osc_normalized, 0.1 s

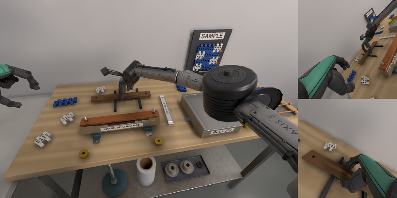R 716 -4 872, 0 21 -98, 100 -1 -1, 34, tips 16 22 124, 24 71 125, 6 71 125, -10 43 56, -22 42 51. L 533 271 1048, 30 -18 -94, -81 47 -35, 50, tips 15 -14 124, 24 -79 125, 6 -80 126, -10 -40 66, -21 -39 59. Base. Head -12 31. Camera 147 -18 1300, 76 -17 -63, -20 -98 3

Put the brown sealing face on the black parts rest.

[0.000, 0.000, 0.000, 0.000, 0.000, 0.000, 0.28, 0.000, 0.000, 0.000, 0.002, 0.006, 0.000, -0.001, 0.012, -0.001, 0.000, 0.000, 0.000, 0.000, 0.000, 0.000, 0.000, 0.000, 0.000, 0.000, 0.000, 0.000, -0.04, 0.000, 0.000, 0.000, 0.000, 0.000, 0.000, 0.000, 0.000, 0.000, 0.000, 0.000, 0.000, 0.000, 0.000, 0.000, 0.000, 0.000, 0.000, 0.000, 0.000]
